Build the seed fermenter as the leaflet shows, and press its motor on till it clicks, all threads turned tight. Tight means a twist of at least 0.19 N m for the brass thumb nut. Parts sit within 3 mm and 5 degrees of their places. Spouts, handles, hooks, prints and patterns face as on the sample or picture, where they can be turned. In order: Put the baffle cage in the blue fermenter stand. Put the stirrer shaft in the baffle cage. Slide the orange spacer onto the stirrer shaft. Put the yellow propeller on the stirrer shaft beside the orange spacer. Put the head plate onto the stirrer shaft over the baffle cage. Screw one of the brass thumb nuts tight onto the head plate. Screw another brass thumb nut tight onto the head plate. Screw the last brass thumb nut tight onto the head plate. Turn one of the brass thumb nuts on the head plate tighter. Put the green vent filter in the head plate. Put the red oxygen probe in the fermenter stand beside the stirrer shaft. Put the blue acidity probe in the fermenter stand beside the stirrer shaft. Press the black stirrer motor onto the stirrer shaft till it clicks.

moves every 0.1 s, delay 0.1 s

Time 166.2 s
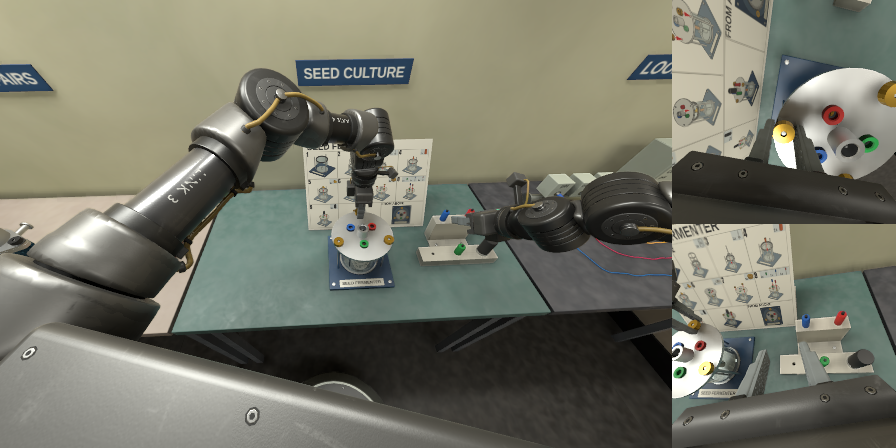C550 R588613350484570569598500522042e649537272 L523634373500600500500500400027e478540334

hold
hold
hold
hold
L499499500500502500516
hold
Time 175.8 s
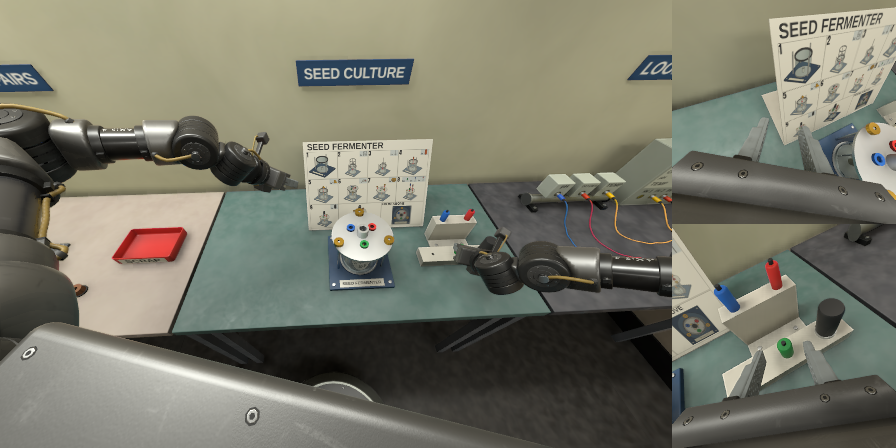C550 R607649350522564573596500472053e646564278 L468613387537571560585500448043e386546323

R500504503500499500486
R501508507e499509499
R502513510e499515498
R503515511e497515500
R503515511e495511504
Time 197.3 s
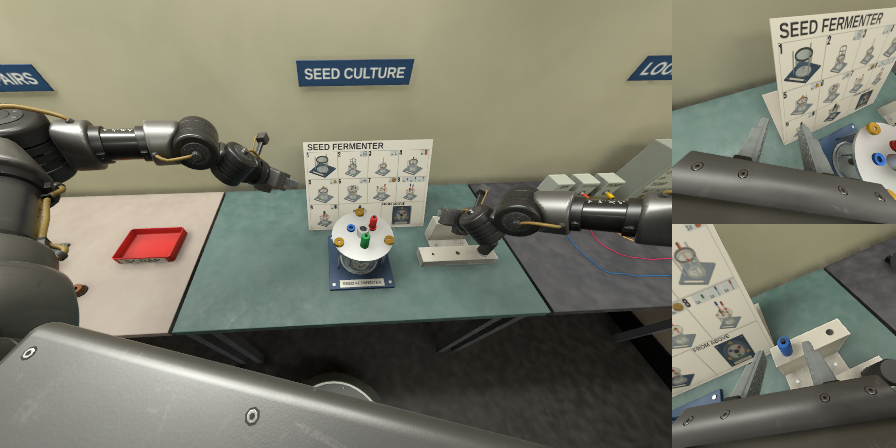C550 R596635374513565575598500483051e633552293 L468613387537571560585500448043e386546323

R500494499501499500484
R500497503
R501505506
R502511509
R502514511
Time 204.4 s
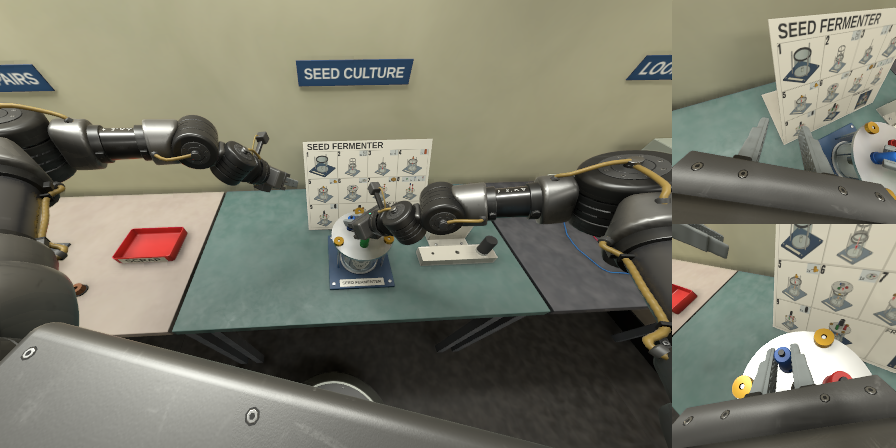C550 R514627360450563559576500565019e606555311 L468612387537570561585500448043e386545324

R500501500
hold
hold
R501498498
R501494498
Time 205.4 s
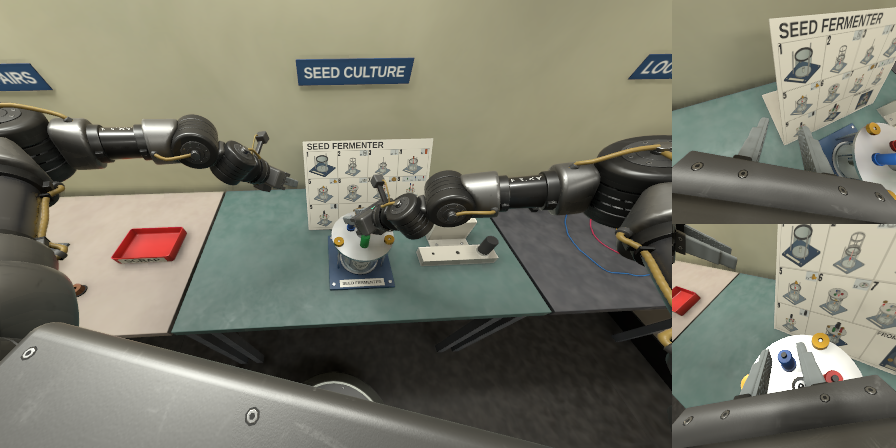C550 R515620358451564559576500564039e608548309 L468612387537571560585500448043e386545322

R537495496499511500500
R548500497500514500500
R555504496500515500500e529498484
R556506495500515500500e530499481
R556508495500515500500e529501481
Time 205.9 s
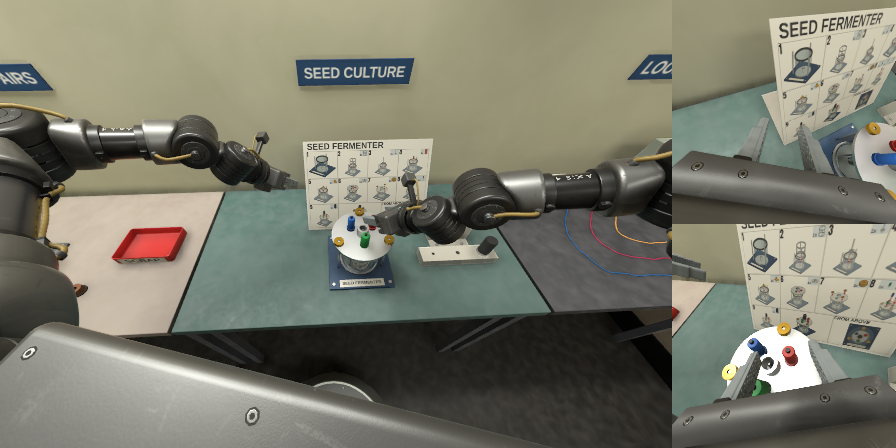C550 R538617356465564568589500546066e622544301 L467613387537571560585500448043e386545323

R556510495500515499500
R556510495500515499500
R557510495500515500500
R557511495500515500500
R556511495500514500500e524504476
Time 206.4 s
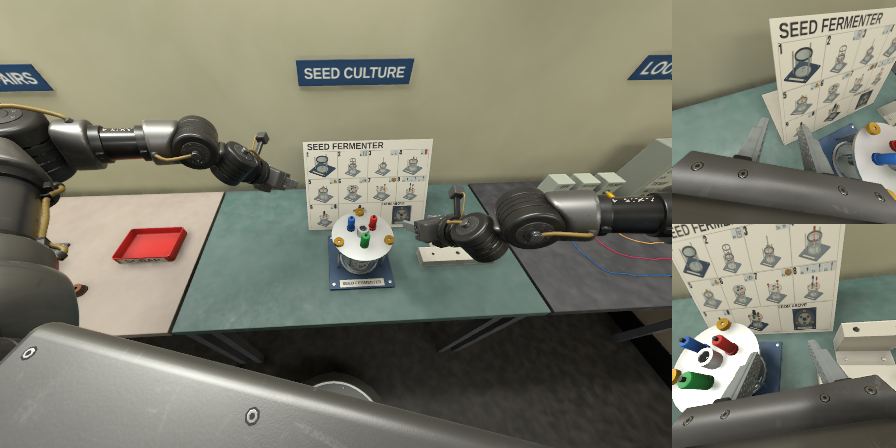C550 R564622354483565574597500523066e635547291 L468613387537571560585500448043e386545323

R555511495499515500500e521504476 Le501498501
R556512496500515499500e521507475
R555512496500515499500e519508476
R556516495500515499500e517510477
R556516496500516500500e514508479
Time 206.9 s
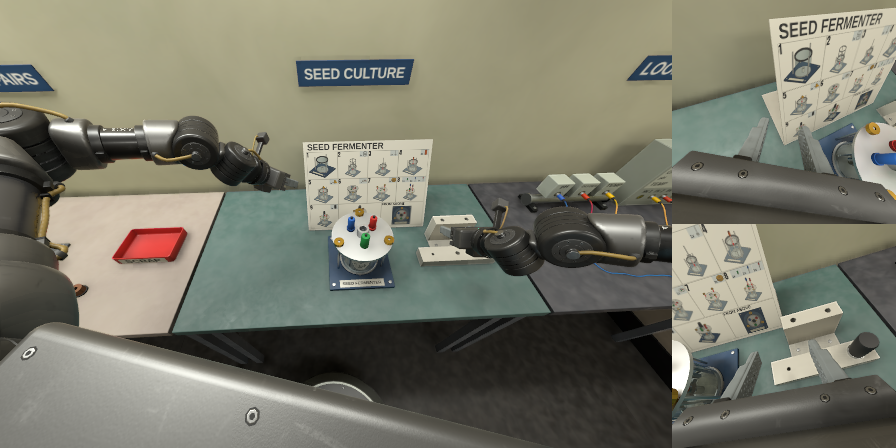C550 R593628351503565576600500497066e647550278 L468613387537571560585500448043e386545323

R555518497500516500500e512510481
R553521498500516500500e508510486
R548523499500515499500
R537525501500513499500
R525523503500511500500
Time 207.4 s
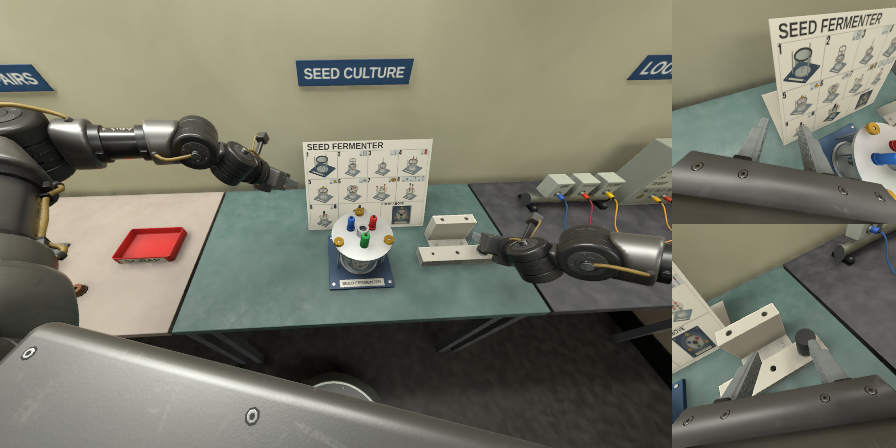C550 R621638351524565572595499469066e652555270 L467612387537571561585500448043e386545323

R513518505
R505511506500502500500
R501506503
hold
hold
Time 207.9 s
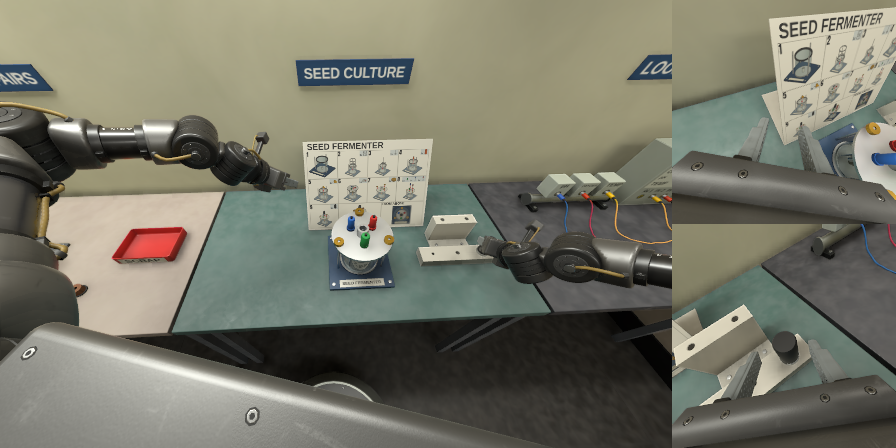C550 R628646353531565570592499460066e651560272 L467613387537571560585500448043e386545323

R500499500
hold
R500495500501501500500
R501493501501501500486
R502496503
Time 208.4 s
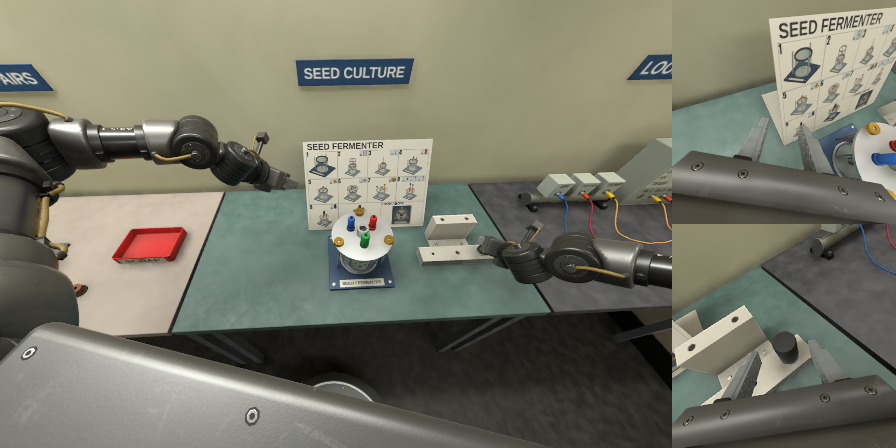C550 R628645353531564570591500459066e651560271 L467613387537571560585500448043e386545323

R503503506
R504510509
R505514511
R505514510
R504513509
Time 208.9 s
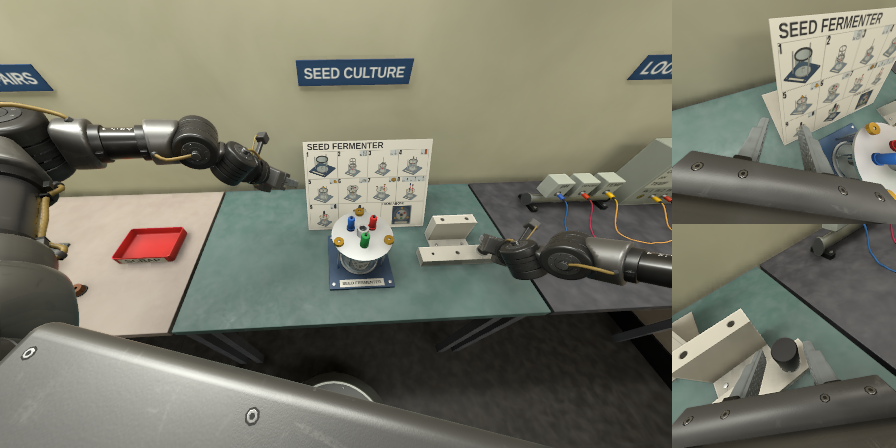C550 R630649357531564570591500459052e649562274 L467613387537571560585500448043e386545323

R503511507e497511502
R502508506e498511500
R502504503
hold
R500500500
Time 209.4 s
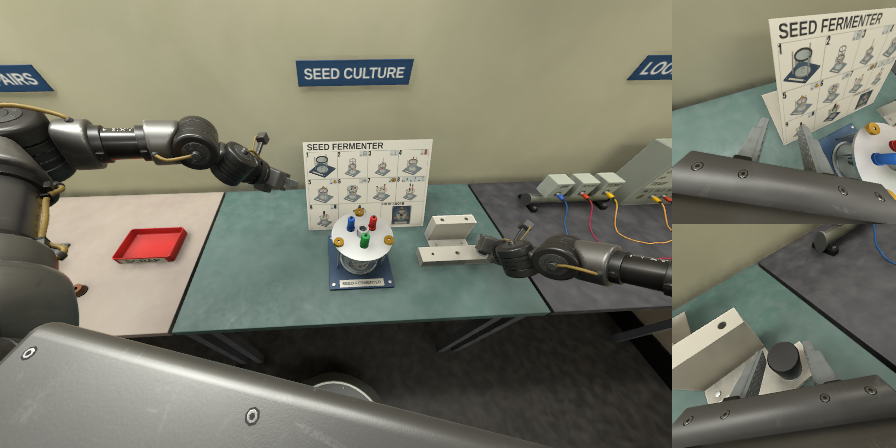C550 R631653360531564570591500459052e648566274 L467613387537571560585500448043e386545323

R500500500501500500460
R500500500501500500460
R500500499500500500460
R500500500500500500462
R500499500
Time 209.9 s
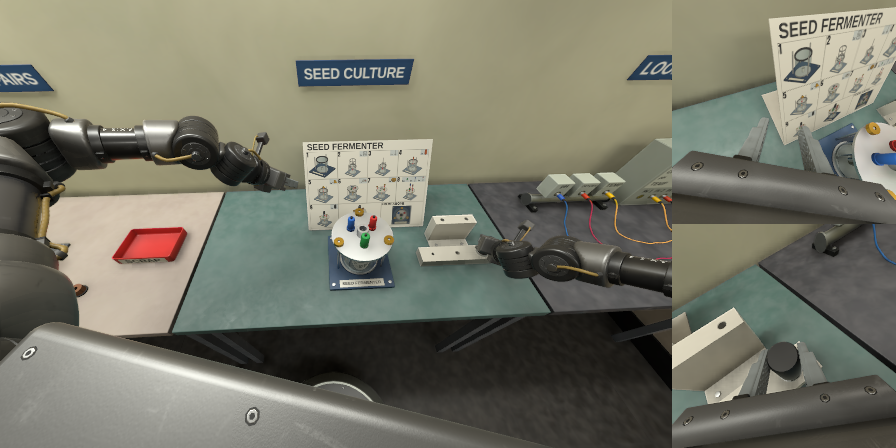C550 R631653360531564570591500459037e648566274 L467613387537571560585500448043e386545323

R500493500
R499486500
R496479500500499500500
R490474499500498500500
R477471499500495500500
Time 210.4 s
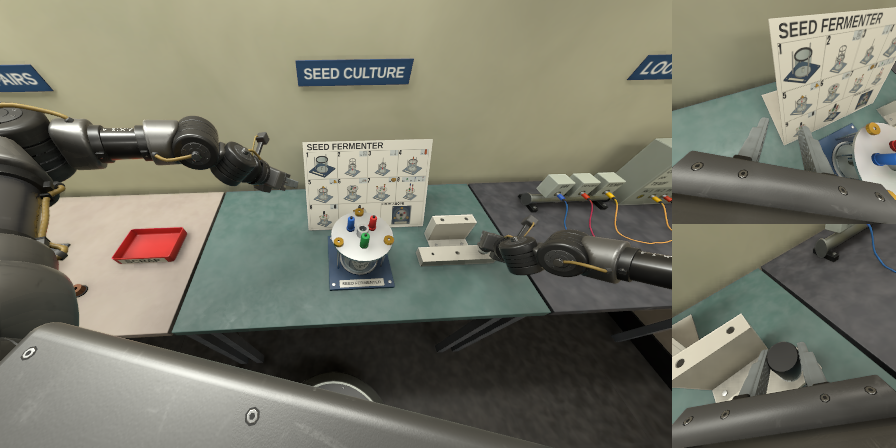C550 R630647360531564570592500460037e649564273 L467613387537571560585500448043e386545323

R463470499500493500500
R453471499500491500500
R448471500500491500500e488485519
R446473499500491500500e484484524
R445473499500491500500e479483527
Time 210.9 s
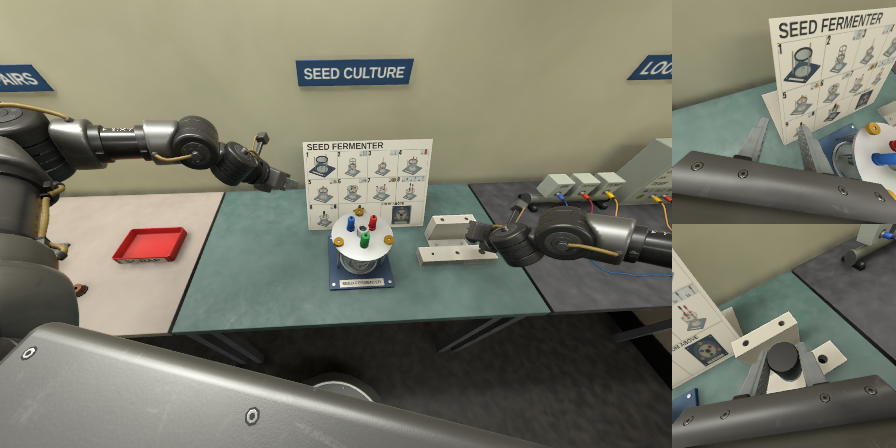C550 R607631359519564574597500475037e645555280 L467613387537571560585500448043e386545323

R445475499500491500500e476483530
R445476498500491500500e472482532
R445476498500491500500
R445476499500491500500
R444476498500491500500
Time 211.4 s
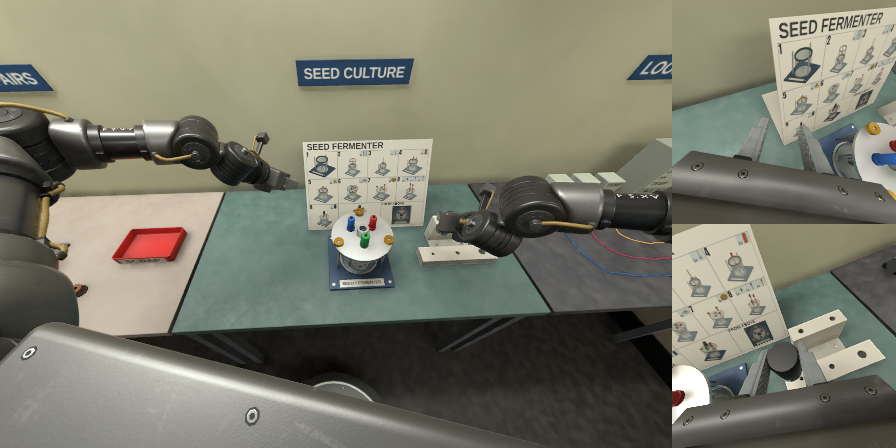C550 R581620358508564576599500489037e635548292 L467613387537571560585500448043e386545323

R444477498500491500500
R444478498500491499500e455475526
R444479498500491500500e455477523
R444480497500490500500e458479518
R443482497500490500500
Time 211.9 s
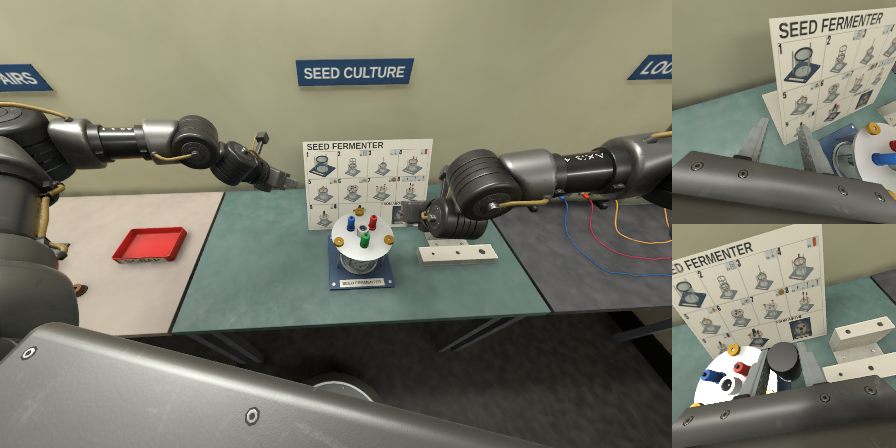C550 R550608356495564577600500507037e609535307 L468613387537571560585500448043e386545323

R443486497500489500500
R444492497500489500500
R455502498500490500500
R468511498500491501500
R484515499500494501500
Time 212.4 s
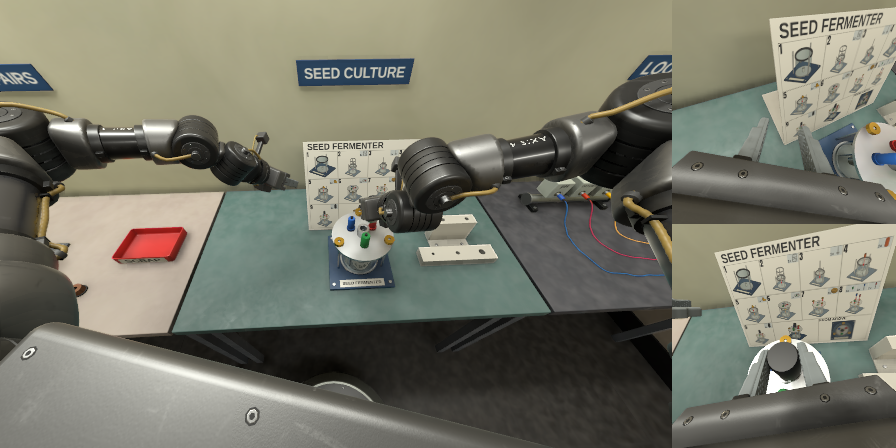C550 R526605355483564574597499523037e595534312 L468613387537571560585500448043e386545323

R496514500
R501509500500499500500
R501504499
hold
hold
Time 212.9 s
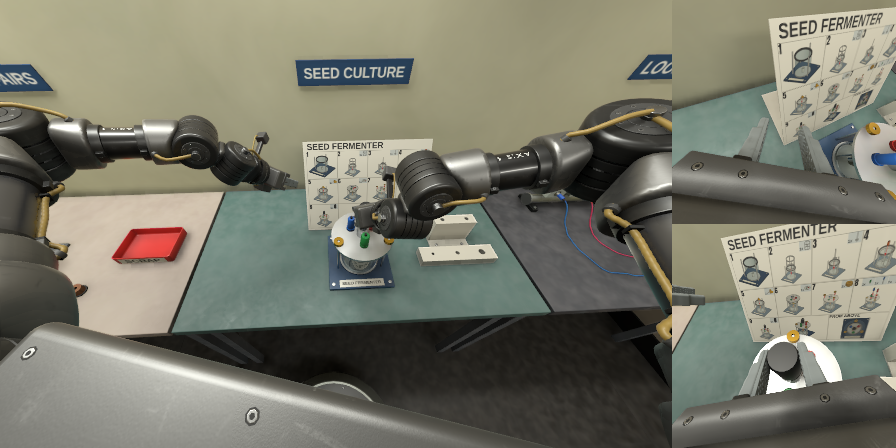C550 R523610355479565573596500527037e595540313 L468613387537571560585500448043e386545323

R500502499501500501500
R500505500
R500507500501500501500
R500507500
R500507499
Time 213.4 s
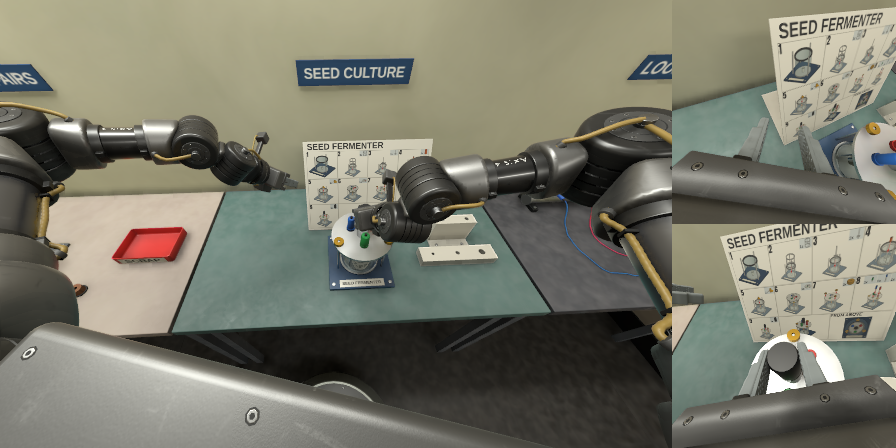C550 R523613355478564574596501527037e595543313 L467613387537571560585500448043e386545323

R500507499
R500507500
R500507500
R500506500e500503501
R500509499
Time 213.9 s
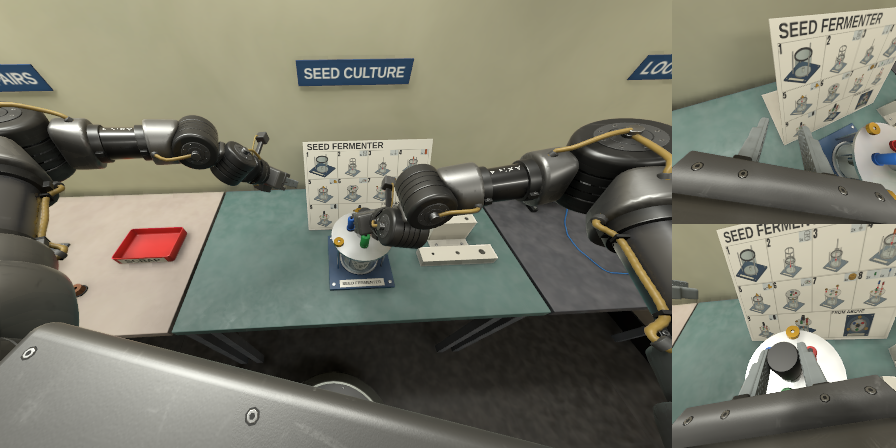C550 R523616356478563575596501527037e596546313 L467613387537571561585500448043e386545323

R500512500
R500514500
R500517499
R500519499
hold
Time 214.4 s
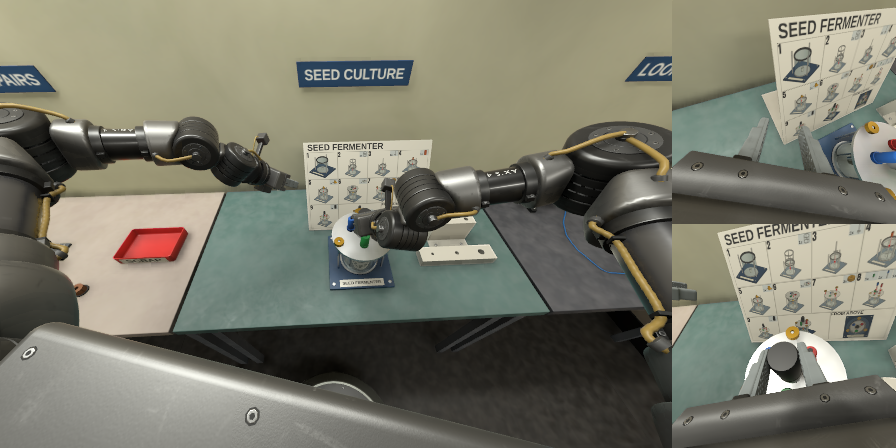C550 R523616357479561576596500527037e596547315 L468613387537570561585500448043e386545324

hold
hold
R500516499
R500513499
R500509499
R500504499
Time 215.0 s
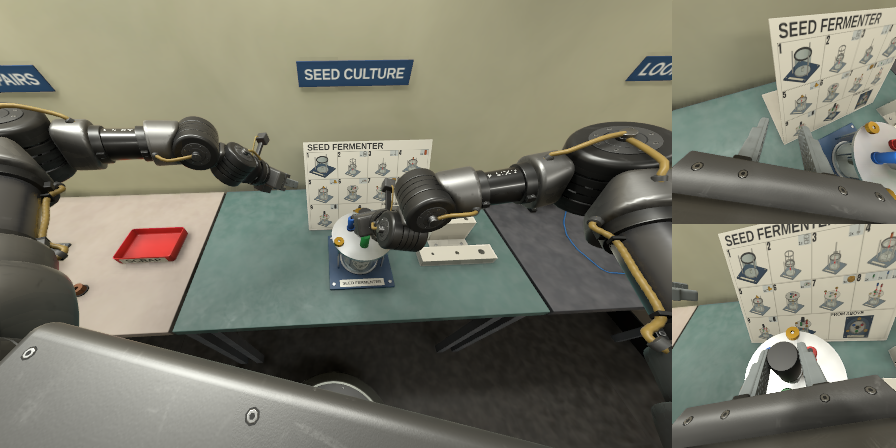C550 R523616356479561576596500527037e596547314 L468613387537570561585500448043e386545324

R500501499
R500498499
R500497499
hold
hold
R500498499497500500515
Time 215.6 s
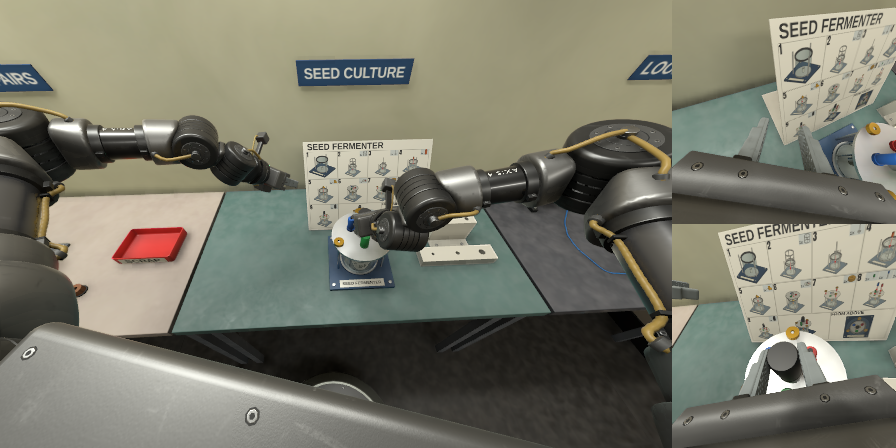C550 R523616355479562576596500527037e595547313 L467613387537571560585500448043e386545323

hold
R500498499
hold
R500498499
R501492498
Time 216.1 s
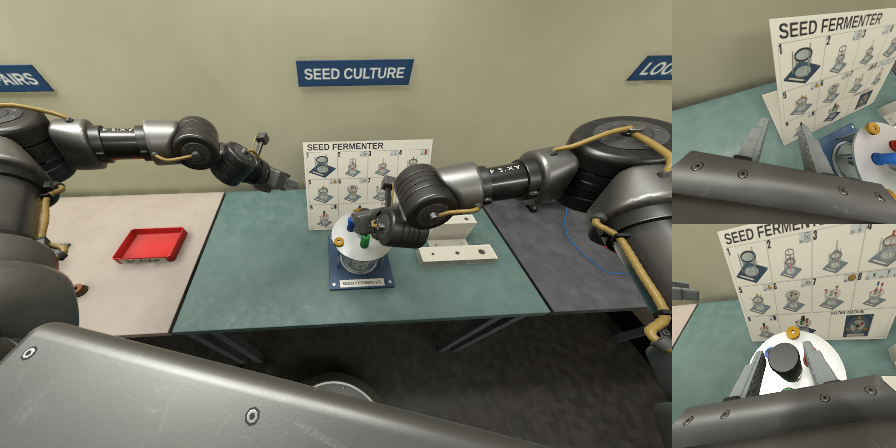C550 R523615355479563574596501527052e595546313 L468613387537571561585500448043e386545323

R501483495
R502476493
R507476493
R516483494499500500500
R530492496498501500500e529489488
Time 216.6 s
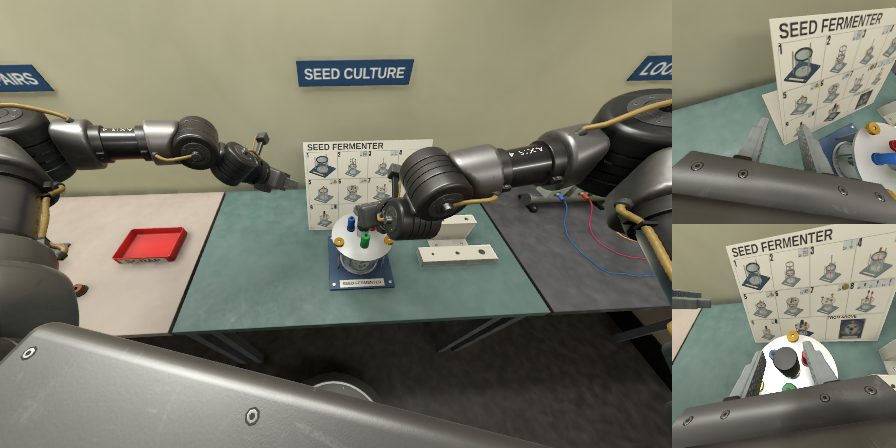C550 R525606353479564574596501527052e596538313 L468613387537570561585500448043e386545323

R544499496498501499500
R553503496498501499500
R556506496498501499500
R557507497498501499500
R557508497498501499500
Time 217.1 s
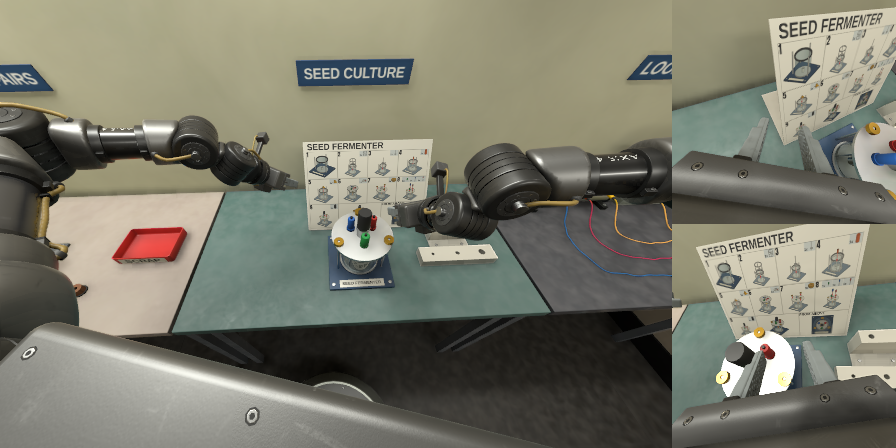C550 R549606351481567572597500525052e619538302 L467613387537571560585500448043e386545323

R556509497497502500500e551516458
R556510497e547514456
R553509497498501499500
R551509497498501499500
R541507498
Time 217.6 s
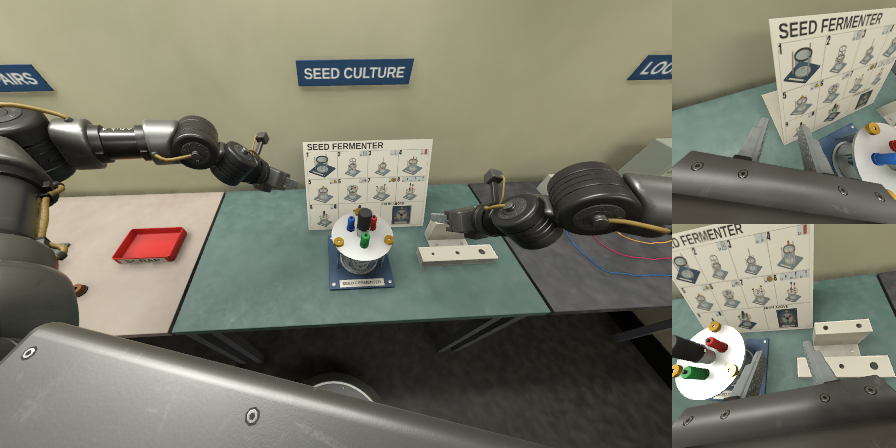C550 R578610350483570570597500523052e644546281 L467613387537571560585500448043e386545323

R528506499
R515503500
hold
hold
R499500500
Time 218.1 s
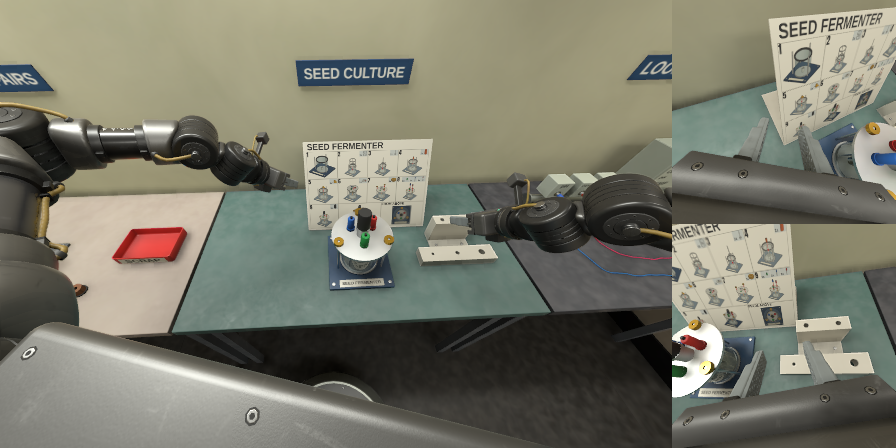C550 R588613350484570569597500523052e652550269 L467613387537571560585500448043e386545323

R500500500499500500500
hold
hold
hold
hold
